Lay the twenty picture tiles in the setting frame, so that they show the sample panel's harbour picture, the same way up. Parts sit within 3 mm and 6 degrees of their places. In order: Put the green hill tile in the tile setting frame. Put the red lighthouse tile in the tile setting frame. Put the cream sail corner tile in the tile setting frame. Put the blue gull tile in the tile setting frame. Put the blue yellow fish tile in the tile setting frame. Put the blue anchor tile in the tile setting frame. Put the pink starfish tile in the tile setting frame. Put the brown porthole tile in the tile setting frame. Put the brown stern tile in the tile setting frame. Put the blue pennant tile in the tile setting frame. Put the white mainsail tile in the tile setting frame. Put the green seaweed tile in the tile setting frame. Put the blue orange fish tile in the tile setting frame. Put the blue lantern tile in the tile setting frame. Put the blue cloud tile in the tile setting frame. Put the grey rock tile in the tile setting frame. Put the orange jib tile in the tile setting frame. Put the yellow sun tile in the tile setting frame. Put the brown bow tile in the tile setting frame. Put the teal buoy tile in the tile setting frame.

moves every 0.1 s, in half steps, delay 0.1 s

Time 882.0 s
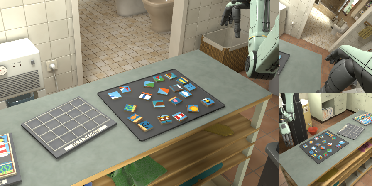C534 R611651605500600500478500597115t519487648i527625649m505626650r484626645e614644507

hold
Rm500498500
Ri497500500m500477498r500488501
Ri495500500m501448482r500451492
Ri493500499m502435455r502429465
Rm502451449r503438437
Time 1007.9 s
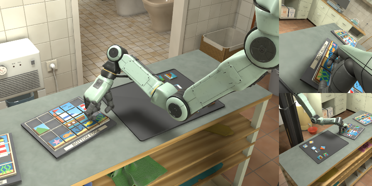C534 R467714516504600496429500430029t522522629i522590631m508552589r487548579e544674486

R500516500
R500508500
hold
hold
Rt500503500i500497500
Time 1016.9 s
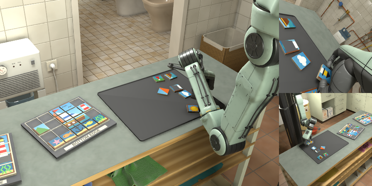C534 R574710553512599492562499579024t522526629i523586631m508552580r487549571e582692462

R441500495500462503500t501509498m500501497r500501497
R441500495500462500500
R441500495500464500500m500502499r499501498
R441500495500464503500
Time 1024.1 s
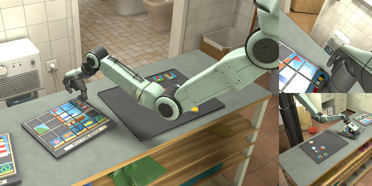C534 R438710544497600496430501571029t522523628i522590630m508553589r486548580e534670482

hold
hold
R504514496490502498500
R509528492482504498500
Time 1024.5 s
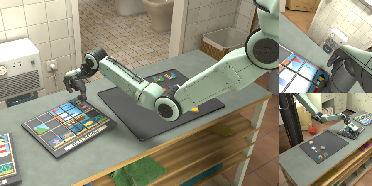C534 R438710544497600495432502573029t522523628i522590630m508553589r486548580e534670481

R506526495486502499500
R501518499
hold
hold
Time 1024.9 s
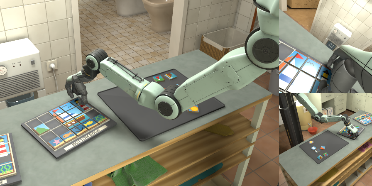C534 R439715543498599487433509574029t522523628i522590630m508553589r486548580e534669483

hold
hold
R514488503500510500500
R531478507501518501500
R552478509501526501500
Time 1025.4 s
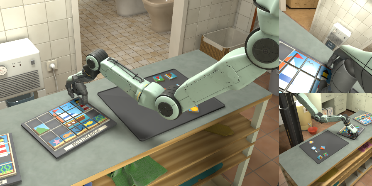C534 R440714543498599487436508576029t522523628i522590630m508553589r486548580e534670482

R572484513500532500500
R586490519500536500500
R595494521501536499500
R598498521501536499500
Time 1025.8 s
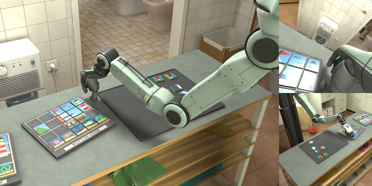C534 R455710546493599489455507589029t522523628i522590630m508553589r486548580e543677479

R601500521501536499500
R600502520501534499500
R601502521501536499500
R600502522501536499500
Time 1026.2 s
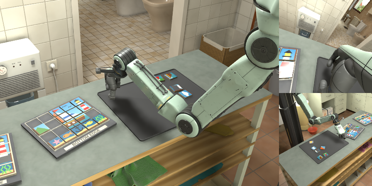C534 R477710551490599493481505598029t522523628i522590630m508553589r486548580e554683474

R598502521501536499500
R600500520501536499500
R600500520501534499500
R600502522501534499500
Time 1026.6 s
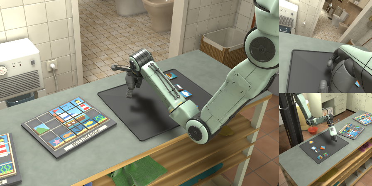C534 R499710555488599497508504600029t522523628i522590630m508553589r486548580e563687471

R600502522501536499500
R600502522501536499500
R598502521500536497500
R598500521502536496500
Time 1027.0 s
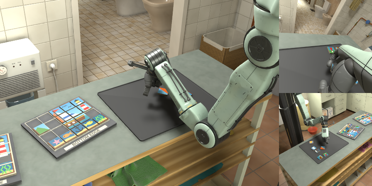C534 R521710560487599501534503594029t522523628i522590630m508553589r486548580e570690468

R598502521503536497500
R598506521501536499500
R598510521500536497500
R588516519502536496500
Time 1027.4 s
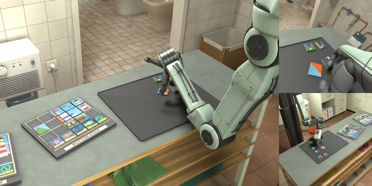C534 R543710565489599506559502581029t522523628i522590630m508553589r486548580e575691468

R574522516502536496500
R555526512501530499500
R538526509501520499500
R518524505500510497500
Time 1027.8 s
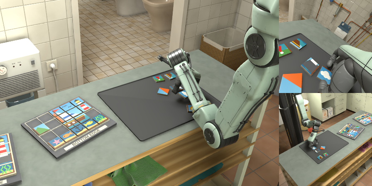C534 R559715568491599509578501563029t522523628i522590630m508553589r486548580e577691468

R504522502
R500516500
R499512499
hold
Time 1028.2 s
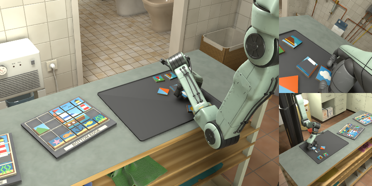C534 R562719569493599509580500560029t522523628i522590630m508553589r486548580e578691468

hold
hold
Rt500503500i500497500
R500500503t500505500i500495500
hold
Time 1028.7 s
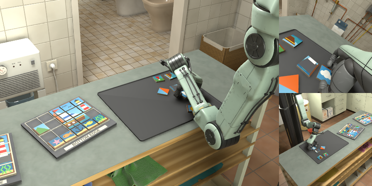C534 R562720569493599510580500560028t522524628i522589630m508553589r486548580e578691468

Rt500504500i501495500
Rt500501500i500498500
R500498500t500504499i501495499m500500497r500500497
R500488500t500507498i501493497m500499496
R497474500t500508498i501492497r500500496
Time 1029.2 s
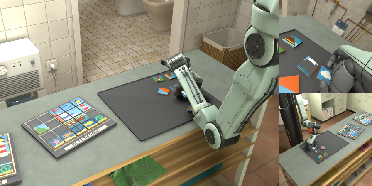C534 R562720569493599509580500560025t522525629i522586631m508553588r486548578e578691468

R485466495500494500500t500509498i501491497m500500496r500500496
R468464489500486500500t501509497m500500496
R447470481500476500500m500500496r500500497
R429478476500470500500m500500496r500501497
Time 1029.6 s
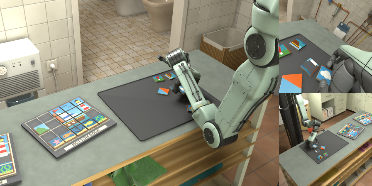C534 R557713568492599509576500566025t522526629i522586631m508552583r486548574e577691469

R412486469500468500500
R402492465499468501500m500500496r500501497
R398498463499470501500
R397500465499470501500m500501497r500501497
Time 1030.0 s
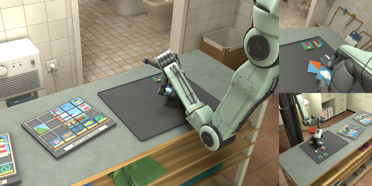C534 R537710560491599507558500582024t523526629i522586631m508552578r486549570e574691466

R397500465499468501500
R397500465500468503500
R398500463500468503500m500501499r500502499
R398500463499468501500
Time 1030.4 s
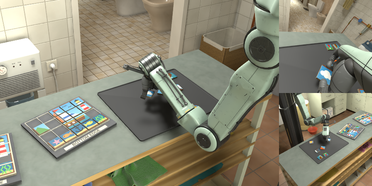C534 R513710552489599505537500593025t523526629i522586631m508553576r486550568e569690465

R397500465500468500500
R397500465500468503500
R397500465500468503500
R397498465499470501500
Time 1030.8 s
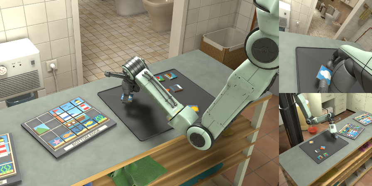C534 R491710544489599502513500599025t523526629i522586631m508554576r486552567e562688465

R397500465499470501500
R398500466500468503500
R397500465500468503500
R397498465500468503500
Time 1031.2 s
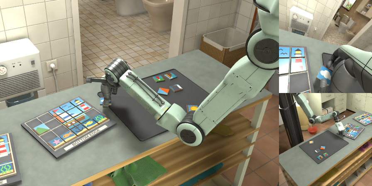C534 R467710536489599499489500599025t523526629i522586631m508554576r486552567e552685466

R397498465499468501500
R397500465500468500500
R397500465500470503500
R398500466500470503500
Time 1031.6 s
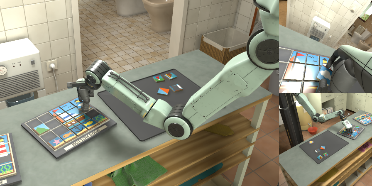C534 R444710528490599496465500594025t523526629i522586631m508554576r486552567e541679468

R398502466500468503500
R398504466500468503500
R406508469500470503500
R422510474500470503500
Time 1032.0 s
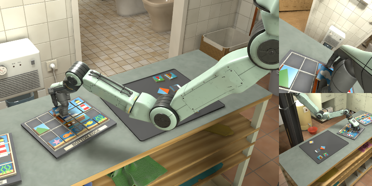C534 R422711520491599494444500583025t523526629i522586631m508554576r486552567e528670469

R443512482500474503500
R462512489500482503500
R480508496499490501500
hold
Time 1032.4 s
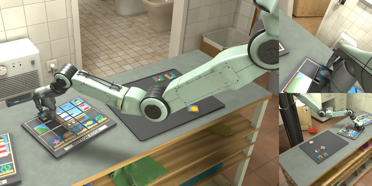C534 R410714516492599492430500572025t523526629i522586631m508554576r486552567e520663471

hold
hold
R501510501t499509498
R501520501
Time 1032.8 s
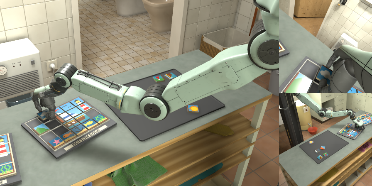C534 R410714516492599491430500571025t523526629i522586631m508554576r486552567e519662472

R501520501500498500500
R501514501
hold
hold
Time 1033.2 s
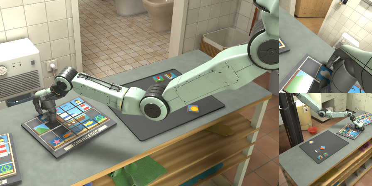C534 R410718516492599491429501571025t522526629i522586631m508554576r486552567e520662472

hold
R500498500t500505499i501495499
Rt501500500i500499500
Rt500499500i500501500
R500496500
R500488500t500498500i500502500
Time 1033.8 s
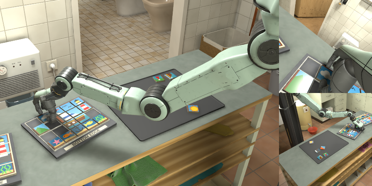C534 R410718516492599491429500571026t522525630i522586631m508554576r486552567e520662472

R501480501t500497500i500503500m500499505r500498504
R509476510t500498499m500498509r500497508
R520476519m500499510r500497508
R534480534m500500508r500498507
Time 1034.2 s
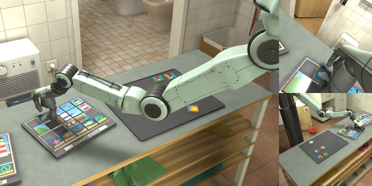C534 R411714517492599491429500571029t522523629i522589631m508553580r486550571e520663472

R546484547m500500505r500499505
R558490558m500500503
R564494563500502500500
R567502566m500500501
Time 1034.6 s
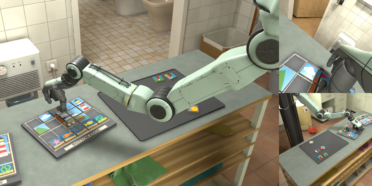C534 R421710527492599491429500571029t522523629i522590631m508552588r486548579e526667476

R565506565
R561510561r500500501
R553510552
R540512537
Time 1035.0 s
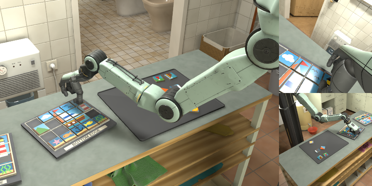C534 R435711541491599492430500571029t522523629i522590631m508552589r486548579e535671481

R523512525500500500500
R511516512
R504520504
R500518500
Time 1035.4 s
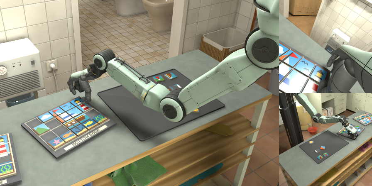C534 R441714547491599491430500571029t522523629i522590631m508552589r486548580e538672483

R500514500
R501508499
hold
R500500500
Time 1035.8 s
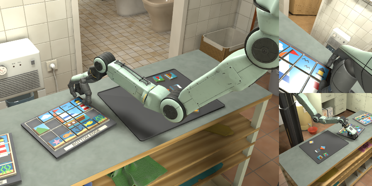C534 R441717547492599491430500571029t522523629i522590631m508552589r486548580e539673482

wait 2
R499502501
hold
R496502501
R494502500
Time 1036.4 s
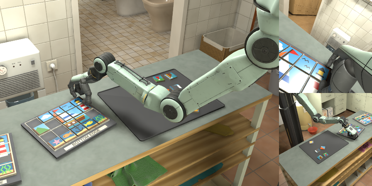C534 R441717547491599491430500571029t522523628i522590631m508552589r486548580e539673482

R494502500
R496502501
hold
hold
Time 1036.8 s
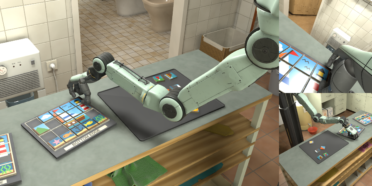C534 R440717547492599491430500571029t522522628i522590631m508552589r486548580e538672483

R497490500
R500478503
R513472505500502500500
R529474508500504500500
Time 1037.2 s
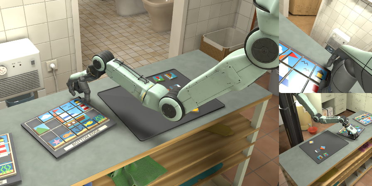C534 R440715548491599491430500571029t522523628i522590631m508552589r486548580e538672483

R552480515500506500500
R570486520500506500500
R584490526500508500500
R594494528499508499500
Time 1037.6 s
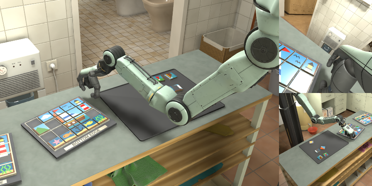C534 R453710551491599492433499574029t522523628i522590631m508552589r486548580e544676482

R598498530499506499500
R601502530499506499500
R601502530499508499500
R598500530500508500500
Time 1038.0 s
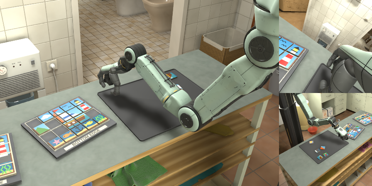C534 R475710558490599492438500578029t522523628i522590631m508552589r486548580e555682481

R599500531500508500500
R598502530499508499500
R598502530499506499500
R598500530500506497500
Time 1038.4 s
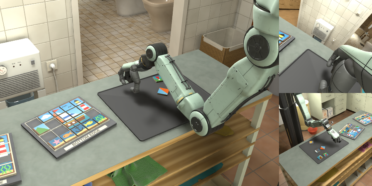C534 R497710564489599493442500582029t522523628i522590631m508552589r486548580e566685479

R599500531500508497500
R598500530500508500500
R598500530500508500500
R598502530499508499500
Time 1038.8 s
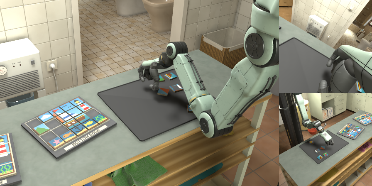C534 R519710571489599493447500585029t522523628i522590631m508552589r486548580e574687478

R598504530500506497500
R597510528500506497500
R587516526500508500500
R575522523500508500500
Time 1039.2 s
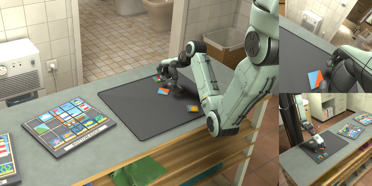C534 R541711577489599494452500588029t522523628i522590631m508552589r486548580e581688479

R556524516500506497500
R536526510500506497500
R518524505
R506522500
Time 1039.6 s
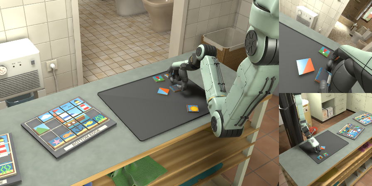C534 R552717580489599494456500590029t522523628i522590631m508552589r486548580e585688478

R500516500
R499510501
hold
R500502500
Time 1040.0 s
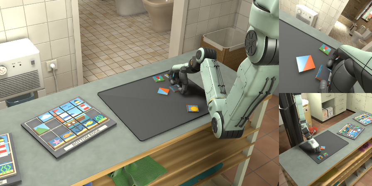C534 R552720581489599494456500590029t522523628i522590631m508552589r486548580e585689477

hold
hold
R497500497t500502500i500499499
R496500496t500505500i500496499
Ri500496500
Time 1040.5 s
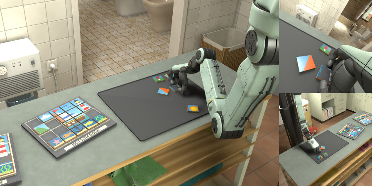C534 R552720580489599494456500590028t522523629i522589630m508552589r486548580e585689477

Rt500505500i500495500
Rt500499500i500499500
R500498500t500503499i500497499m500500499r500500498
R500488500t501506498i501494498m500500496r500500496
R497474500500498500500t501508498i501492497
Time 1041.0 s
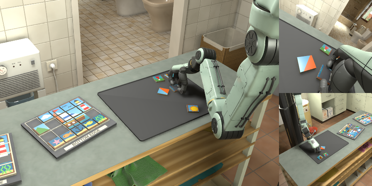C534 R551720580489599494456500590025t522525629i522587631m508552589r486548580e585689477

R490466495500490500500m500500496r500500496
R479464489500482500500t500509498i501491497m500500496r500500497
R465470480500472500500m500500496r500500497
R452478471500466500500m500500496r500501497
